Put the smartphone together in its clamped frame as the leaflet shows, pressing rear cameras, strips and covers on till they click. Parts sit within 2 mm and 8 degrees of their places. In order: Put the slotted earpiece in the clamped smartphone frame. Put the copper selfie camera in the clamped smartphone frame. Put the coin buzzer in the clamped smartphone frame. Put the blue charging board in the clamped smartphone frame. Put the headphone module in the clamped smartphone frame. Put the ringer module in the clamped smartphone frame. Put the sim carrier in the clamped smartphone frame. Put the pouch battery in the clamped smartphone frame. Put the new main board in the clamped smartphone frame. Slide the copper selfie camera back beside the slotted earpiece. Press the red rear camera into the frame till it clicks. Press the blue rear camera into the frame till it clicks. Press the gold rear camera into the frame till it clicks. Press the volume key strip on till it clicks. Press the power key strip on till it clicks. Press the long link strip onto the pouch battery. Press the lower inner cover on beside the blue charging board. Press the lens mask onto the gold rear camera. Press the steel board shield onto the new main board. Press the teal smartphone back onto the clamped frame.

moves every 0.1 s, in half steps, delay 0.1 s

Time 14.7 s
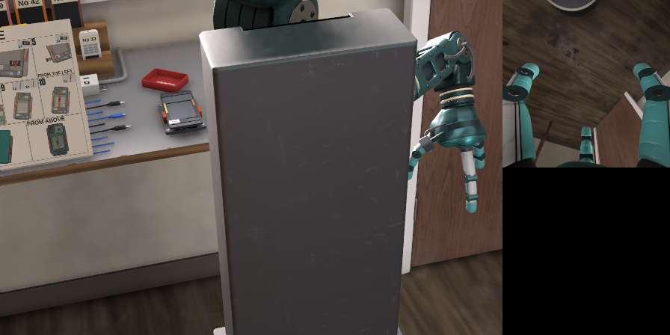C533 R584726578500600500482500598148t500416653i573542653m427542653e539656545

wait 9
R502500502500506500500
R510496510506530496500t500506500i495497500m505497500
R522492520512560490500t500512500i490494500m510494500
R527490527518580488500i490494500m510494500
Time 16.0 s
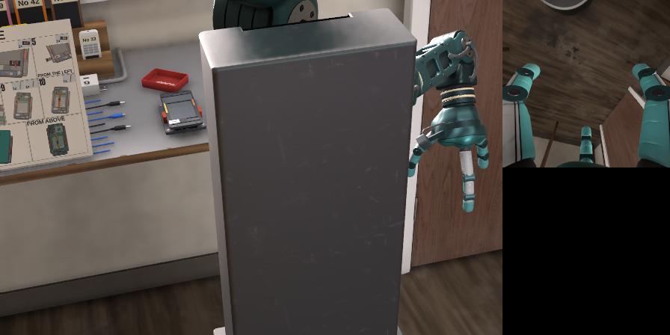C533 R585725579502600503496497600145t500419653i570540653m430540653e541654546

R527488527524590491500t500509500i491495500m509495500
R526488523526594495500t500506500i491495500m509495500
R520488518526596501500t500505500i491495500m509495500
R514488512522596506500t500505500i491495500m509495500
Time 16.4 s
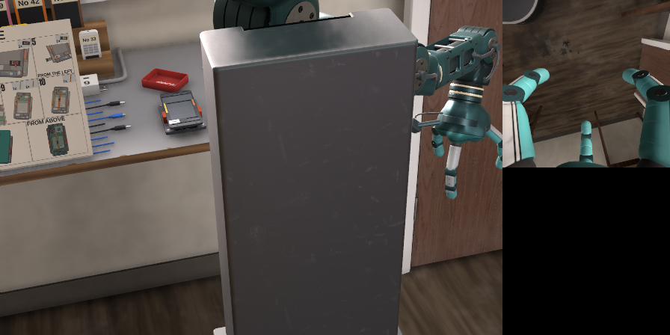C533 R591723586515598515564479574115t500432653i556532653m444532653e548648545

R506490504518596512500t500507500i491495500m509495500
R500488498516596514500t500508500i490495500m510495500
R494488492516596516500t500508500i490494500m510494500
R484488484518596516500t500508500i490494500m510494500
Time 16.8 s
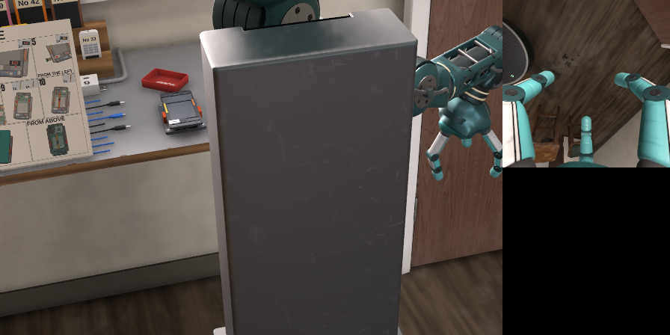C533 R592720586517597515597481512093t500441653i545526653m455526653e549655537

R470484479518590516500t500508500i490494495m510494495
R442476493514564512500t500508500i490494490m510494490
R416470512508534508500t500508500i490494486m510494486
R393478524504512506500t500511495i490494488m510494488
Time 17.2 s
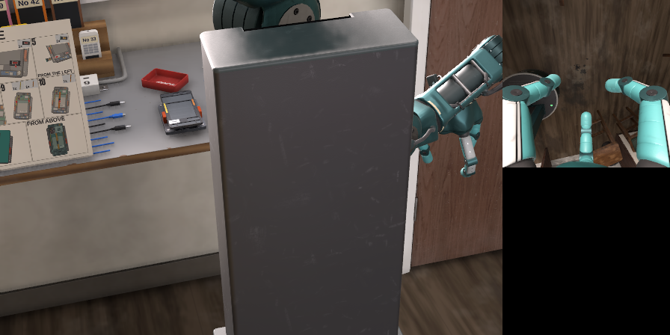C533 R583716584516597517594491466069t500449653i534519646m466519646e541667528

R384490521504504506500t500512491i490494493m510494493
R380496511504500506500t500512488i491495497m509495497
R380496499504498506500t500512488i491495499m509495499
R382494483t500510492i491495499m509495499
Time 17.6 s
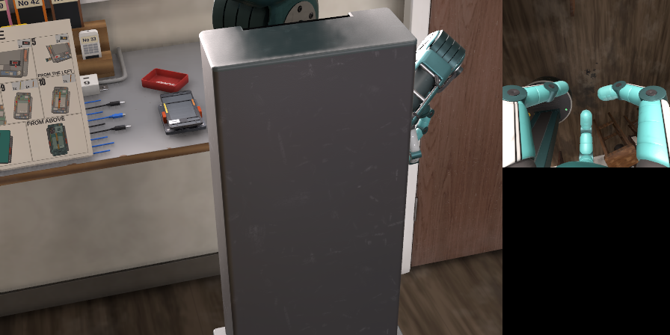C533 R559714588513597519593495463042t500464643i522513637m478513637e527676525

R385496472502498506500t500508496i495497500m505497500
R387496464502498506500t500506499i495497500m505497500
R387498460502500506500t500505500
R387498458502500508500t500504500i498499500m502499500
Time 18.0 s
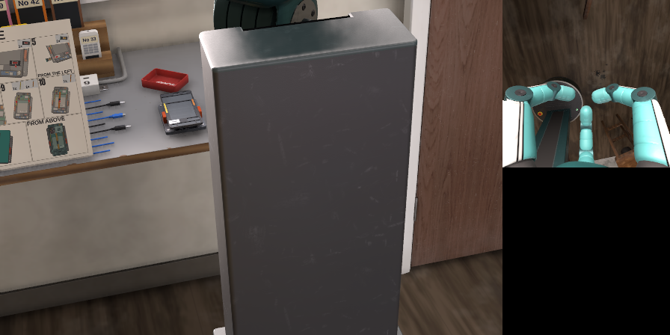C533 R534712582510597521593499464024t500474637i515509637m485509637e513683516

R389496456502498508500t500507500
R389496456502498508500
R389496456502498510500t500506500
R389496458498500510500t500501499i498499499m502499499
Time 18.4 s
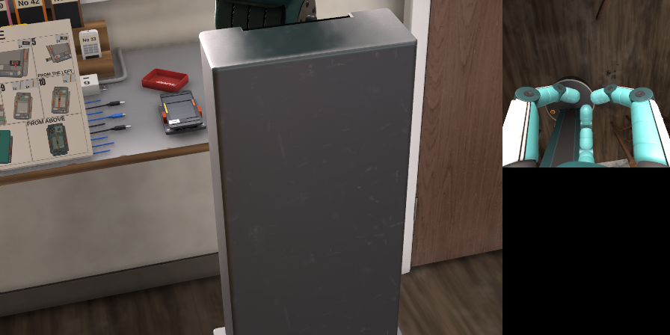C533 R510712573505597522593504464018t500481637i514508637m486508637e502687503

R389496460492500510500t500502498i495497497m505497497
R387496462486498510500t500501500i501500500m499500500
R387496464480498508500
R387496464480500504500
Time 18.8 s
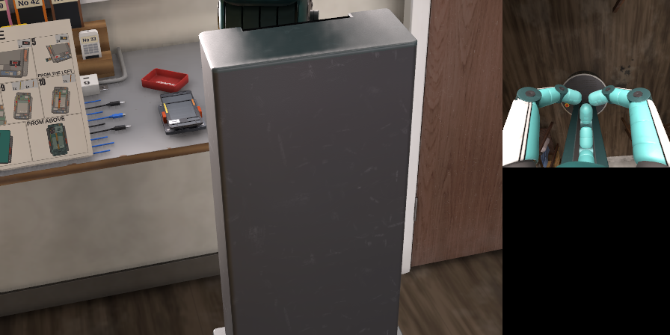C533 R486711564499599515593507464013t500484636i512507635m488507635e497688492

R387494464482500502500i501501501m499501501
R387494462486500500500
R387494460490500498500
R389494458494500500500
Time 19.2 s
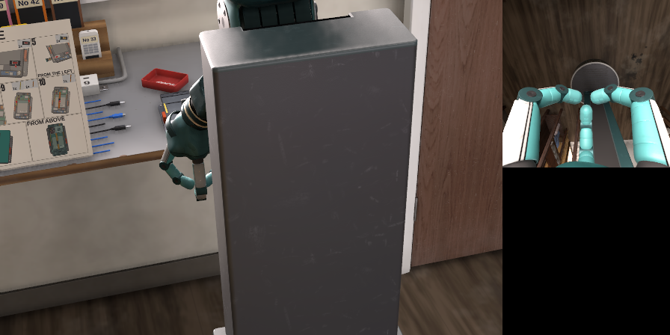C533 R463710556499600503593502463016t500484637i514508637m486508637e497688494

R395494460496500500500
R409496464
R425496468
R444496477498500502500
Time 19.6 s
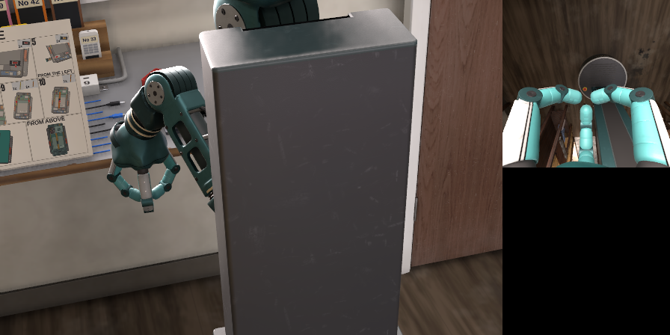C533 R440709546501600501593500463016t500484637i514508637m486508637e493687499

R464498485
R482500494
R494500498
hold
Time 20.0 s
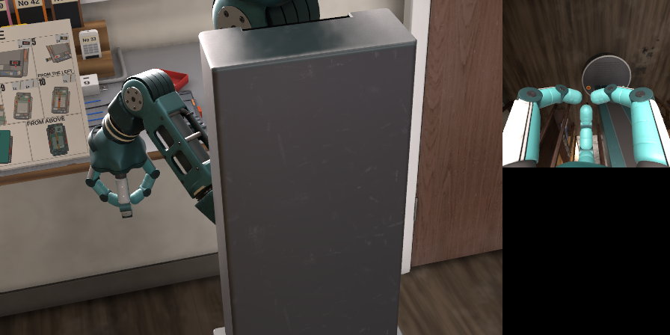C533 R435708544500600500593500463016t500484637i514508637m486508637e491687500

hold
R500494500
R500482500e500482500
R500466500e500464500
R500456500e502456498
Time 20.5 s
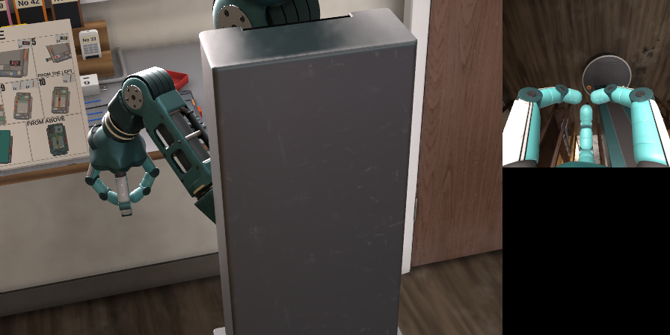C533 R435706544500600500593500463016t500484637i514508637m486508637e491684500

R502460500e502458498
R500472500e502470498
R500490500
hold
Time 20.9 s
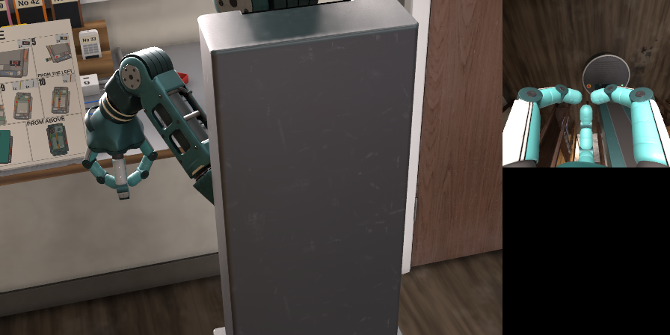C533 R435698544500600500593500463016t500484637i514508637m486508637e491677500

hold
hold
hold
B500500493
B500500479
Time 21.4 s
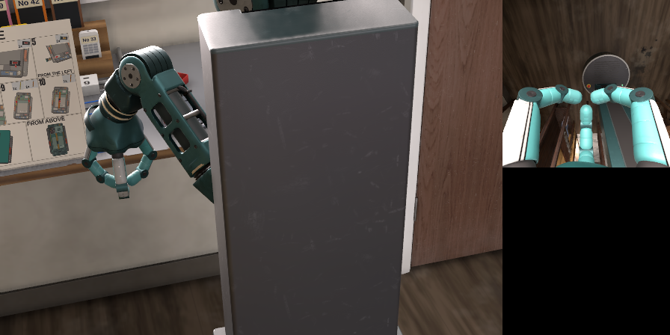C533 R435699544500600500593500463016t500484637i514508637m486508637e491678500

B500500462
R502500502 B500500447
B500500436
B500500430
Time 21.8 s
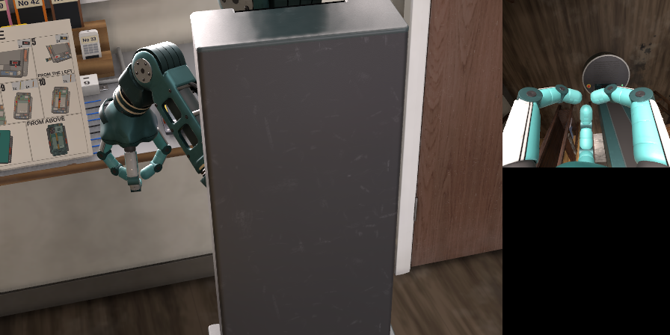C533 R444699552500600500588500453016t500484637i514508637m486508637e495678501

B500500429
B500500433
B500500442
B500500455
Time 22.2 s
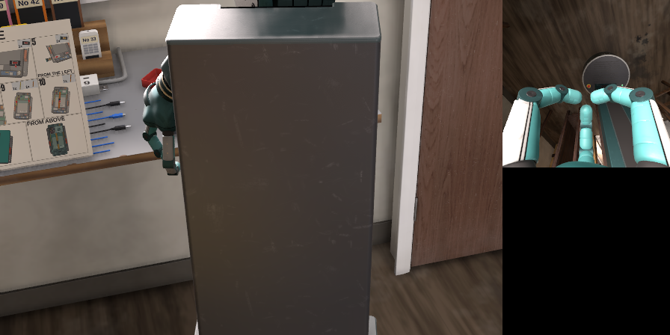C533 R459699561500600500578500438016t500484637i514508637m486508637e499678502

B500500471
B500500487
R497500499 B504500497
B511500500
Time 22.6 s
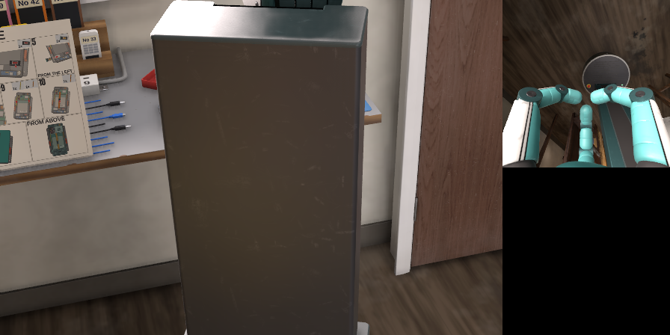C533 R468699564500600500572500430016t500484637i514508637m486508637e502678502

B520500500
B528500499
B536500498
B543500496
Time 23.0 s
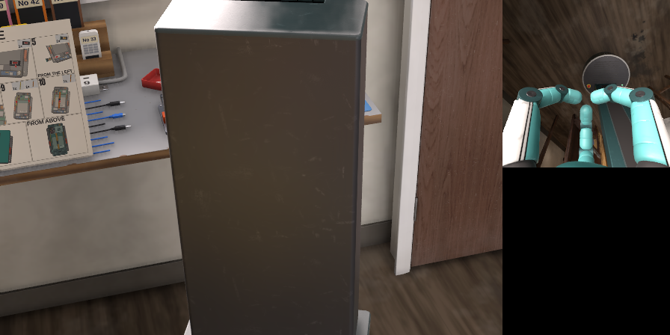C533 R469698571500600500572500430016t500484637i514508637m486508637e503678509

B550500495
B556500495
B561500495
B565500494
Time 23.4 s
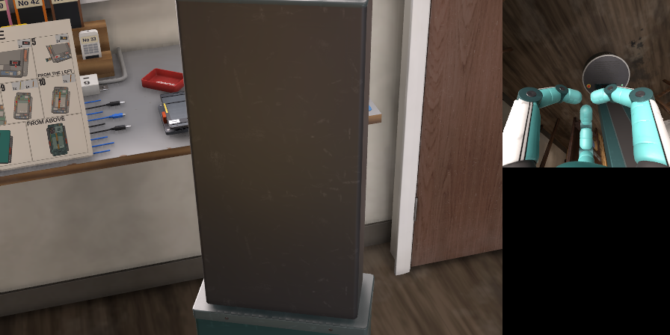C533 R475698594500600500571500429016t500484637i514508637m486508637e510678535

B569500494
B571499494
B573499494
B574500495
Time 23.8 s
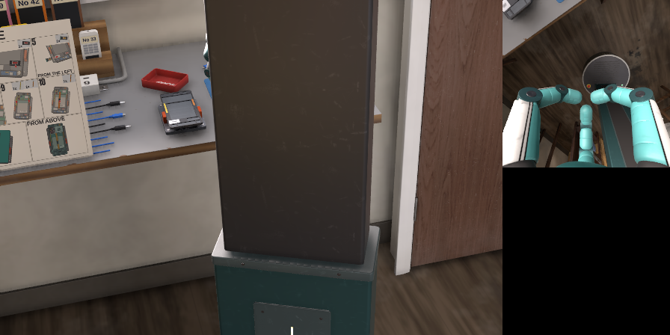C533 R483699620500600500570500428016t500484637i514508637m486508637e515678556

B574500496
B572499494
B569499493
B567500495
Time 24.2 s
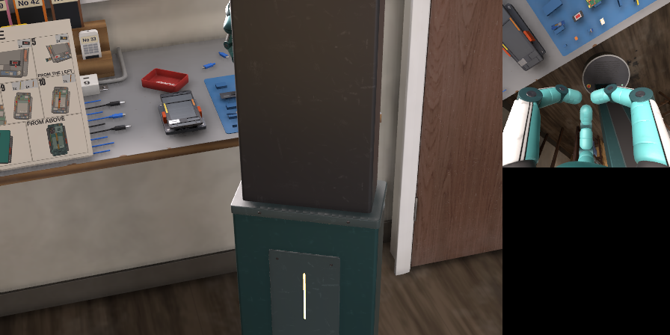C533 R493699654500600500568500427016t500484637i514508637m486508637e525678593

B563500496
B558500495
B551500495
B545500496
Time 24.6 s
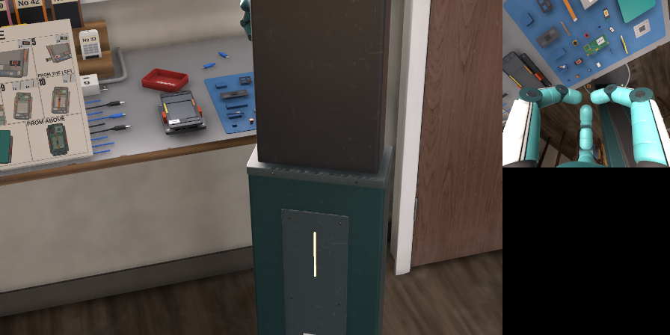C533 R500699677500600500567500426016t500484637i514508637m486508637e530678612

B539500497
B531500498
B523500498
B515500499
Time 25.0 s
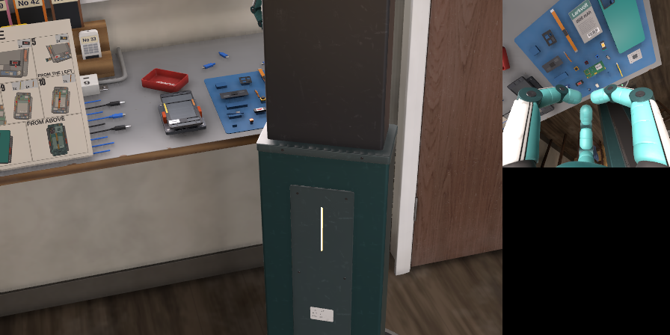C533 R506699695500600500567500426016t500484637i514508637m486508637e536678630

hold
hold
hold
R505508496499498498500t500495500i504502500m496502500 B500500500
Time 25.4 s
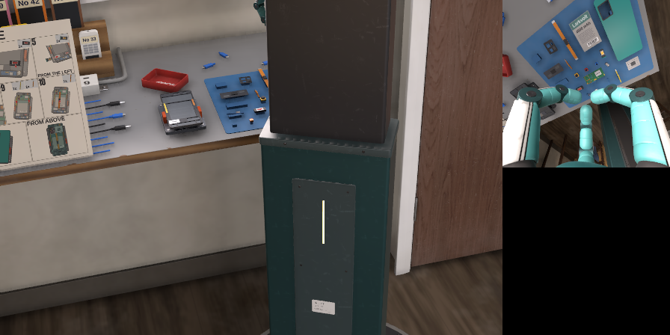C533 R507699697500600500567500425016t500484637i514508637m486508637e536678632

R513518498498494496500t500490500i509505500m491505500
R521528499497492495500t500485500i513508500m487508500
R525534497495490494500t500485505i516509507m484509507
R531542494495488494500t500487509i513507509m487507509
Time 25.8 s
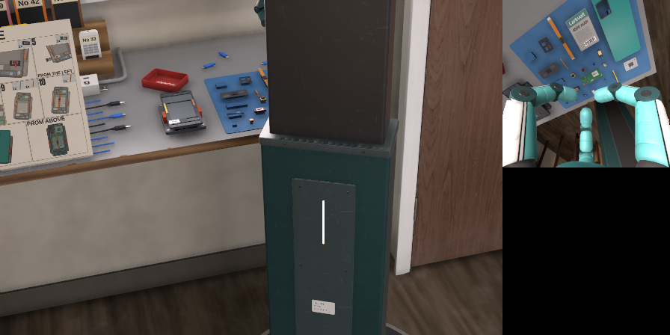C533 R509702696502600499569498428033t500475637i521512637m479512637e537678630

R536548492494486492500
R540554490493484490500
R540558492493484490500t500499501
R540556492493484490500t500499501
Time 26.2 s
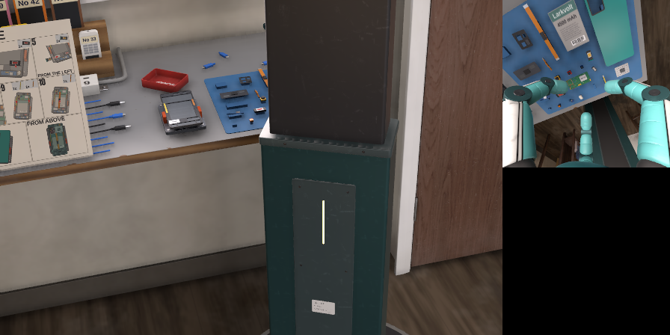C533 R517712695508599494576490435061t500462646i534520645m466520645e538678627

R537552493493486490500t500499500
R532546493494488492500
R528540493495488494500
R523534493496490495500
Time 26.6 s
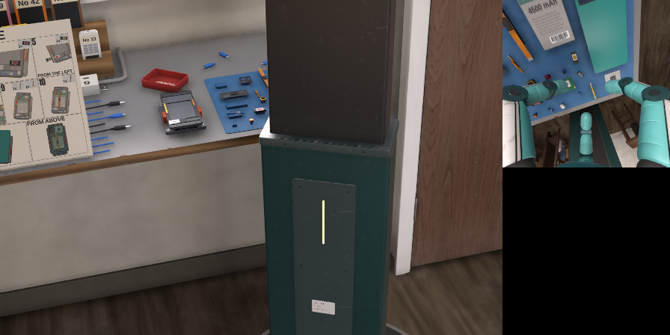C533 R525724693516598490581481445062t500461646i534520646m466520646e539678625

R518528496496492495500
R511522499498496496500
R504516500
R502510499
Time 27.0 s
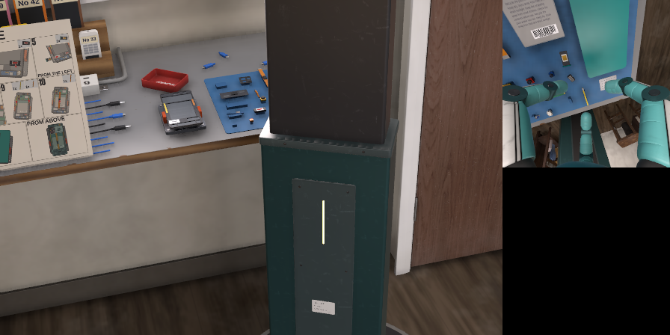C533 R529730692519597489583478450062t500461646i534520646m466520646e539678625

hold
hold
R500512500
R499524498
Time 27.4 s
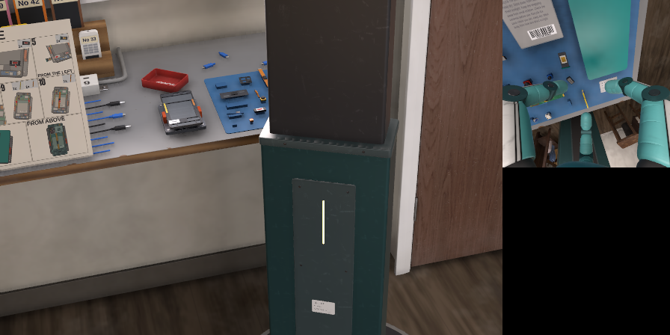C533 R529731692519597489583478449062t500461646i534520646m466520646e539678624

R499530498
R500528500
R500522500
R500516500
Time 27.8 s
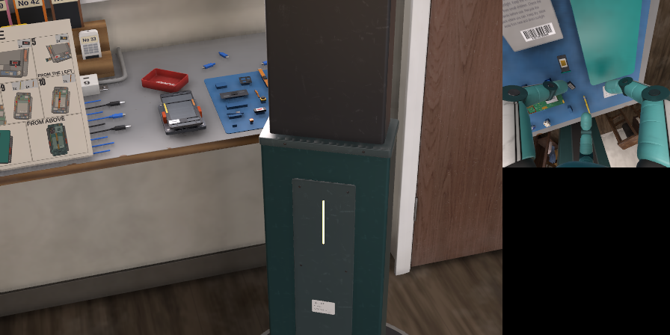C533 R529737692519597489583477450062t500461646i534520646m466520646e539678624

R500510500
R500506500
R501502497
R505500496
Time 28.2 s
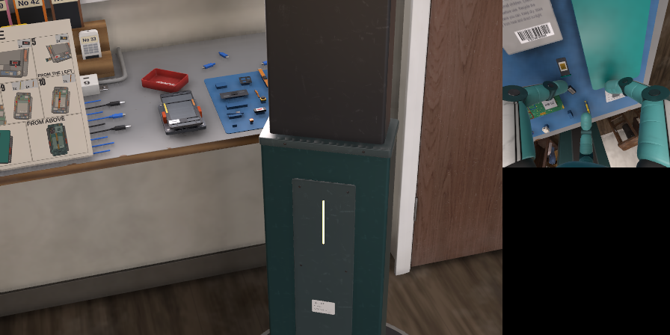C533 R529739692519597489583478449062t500461646i534520646m466520646e539678624

R507500492
R508500489
R507500488
R507500488
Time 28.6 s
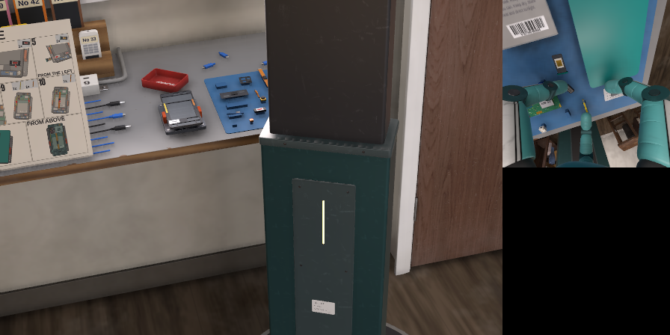C533 R530739690519597489583478449062t500461646i534520646m466520646e539678621

R506500490
R504498494
R502496499
R499496503t500502497i497499496m503499496
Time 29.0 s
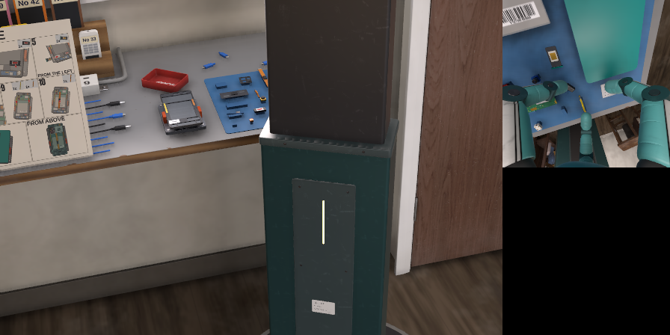C533 R531738688519597489583478449062t500461646i534520646m466520646e539678620

R500494504t500507493i493496491m507496491
R499492503t500512491i490494491m510494491
R498492501501502502500i490494495m510494495
R496492500503504505500i491495498m509495498
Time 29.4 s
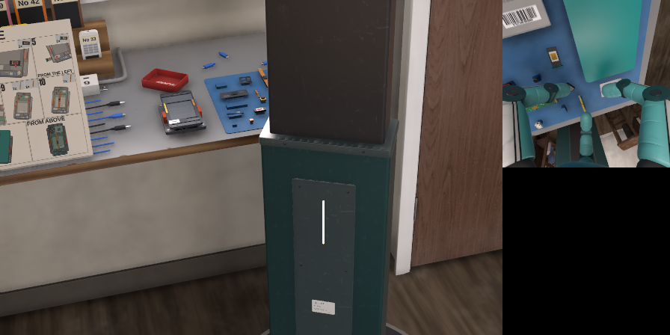C533 R531737689519597489583478449048t500468640i528516638m472516638e539678620

R491494500506508508500t500502499i490494499m510494499
R489496501507512510500t500502500i495497500m505497500
R487498502507512510500t500503500i496497500m504497500
R487498502509512509500t500504500i497498500m503498500
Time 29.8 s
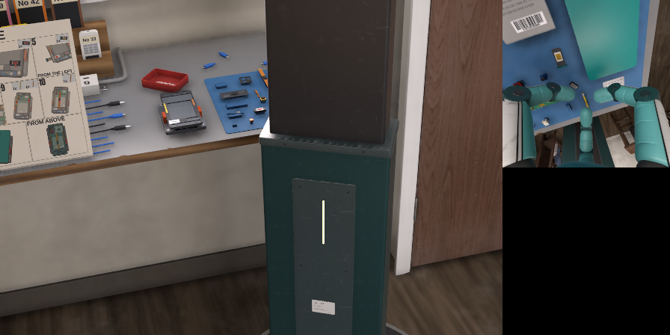C533 R529736689513599492581485443027t500474636i517510636m483510636e539678617

R487498502509512509500t500506500
R489498501507510510500t500505500
R489498501506508508500t500505500
R492498502505508506500t500500499
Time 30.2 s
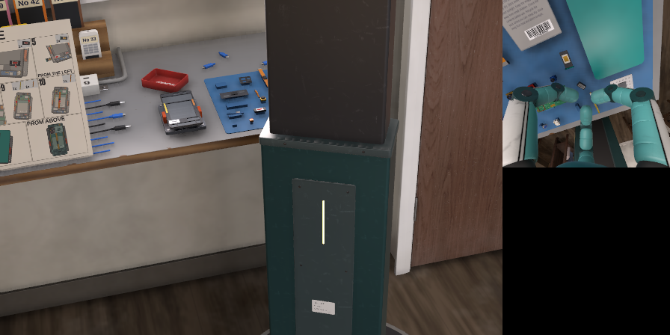C533 R526736689506600497577494436019t500480636i514508636m486508636e540677614

R492500502503508507500t500502498i495497497m505497497
R494500501503506505500t500502500i500500501m500500501
R496500500502504504500t500503499i497498498m503498498
R496498500502504504500t500506498i495497496m505497496
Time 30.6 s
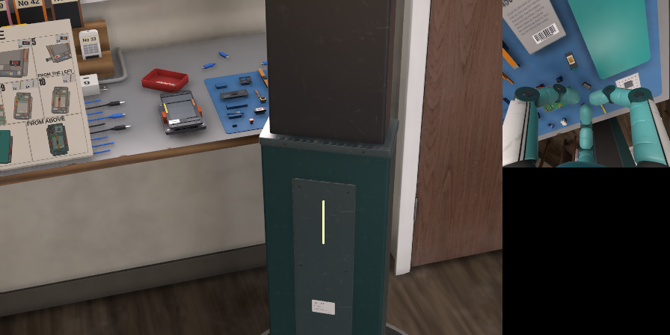C533 R525735690502600499574498433014t500482635i512507635m488507635e540677613

Rt500501501i502501501m498501501
hold
hold
R501506502498510501500
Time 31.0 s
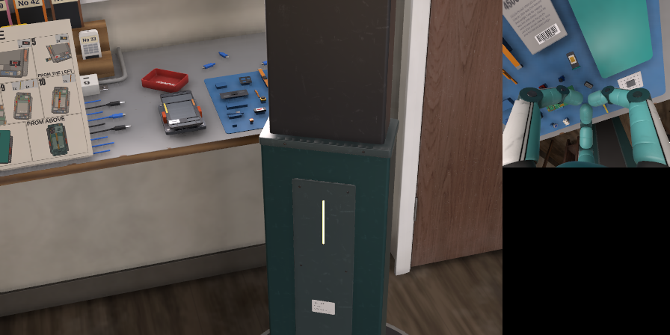C533 R524735690500600500573500431012t500485636i512507635m488507635e540677612

R502510504496520502500
R504512505494536505500
R505512506492548506500
R508512507489554505500
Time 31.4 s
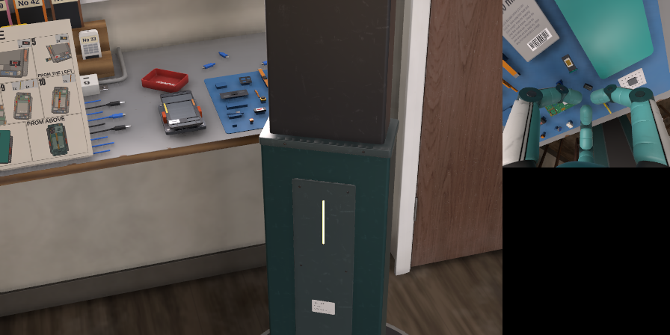C533 R525737690497600496558499419016t500484636i514508637m486508637e540677612

R506512508489552505500
R504518505492542506500
R504524503494528505500
R503520501496514502500
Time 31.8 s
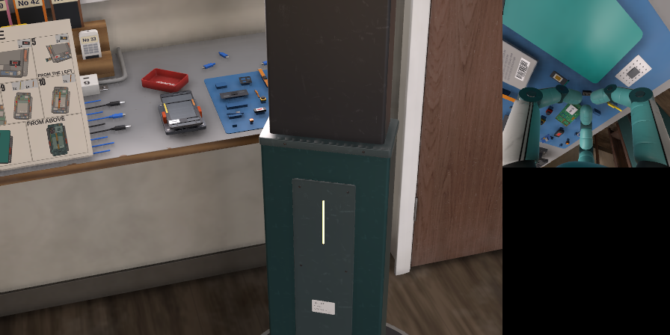C533 R526741691490599491528494404016t500484636i514508637m486508637e540677614

R500514500
R498508501
R500504500
hold
